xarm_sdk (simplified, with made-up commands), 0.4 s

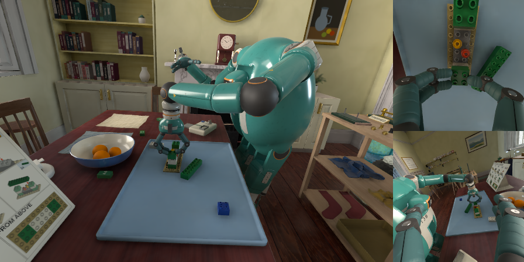R 352 -217 376, 8 99 -11, 95 -11 -28, 126, tips 0 -75 146, 12 74 147, -12 74 147. L 465 197 73, -1 0 -100, -97 24 1, 25, tips 0 23 130, 12 -18 131, -12 -19 131. Base. Camera 526 843 427, -22 -90 -37, -98 21 5
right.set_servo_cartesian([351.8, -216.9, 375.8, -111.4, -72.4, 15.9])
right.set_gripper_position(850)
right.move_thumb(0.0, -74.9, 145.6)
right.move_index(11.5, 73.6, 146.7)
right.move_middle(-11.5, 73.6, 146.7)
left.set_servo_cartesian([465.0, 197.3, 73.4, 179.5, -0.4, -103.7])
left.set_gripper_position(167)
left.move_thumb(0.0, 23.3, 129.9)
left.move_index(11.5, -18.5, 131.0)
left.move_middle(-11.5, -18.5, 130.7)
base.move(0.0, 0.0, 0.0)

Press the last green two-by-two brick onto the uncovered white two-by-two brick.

right.set_servo_cartesian([352.0, -216.9, 375.3, -111.2, -72.3, 15.8])
left.set_servo_cartesian([463.7, 197.4, 52.5, 180.0, -0.9, -104.2])
left.set_gripper_position(69)
left.move_thumb(0.0, 4.2, 119.4)
left.move_index(11.5, -2.5, 123.1)
left.move_middle(-11.5, -3.5, 124.0)
base.move(0.1, 0.0, 0.0)
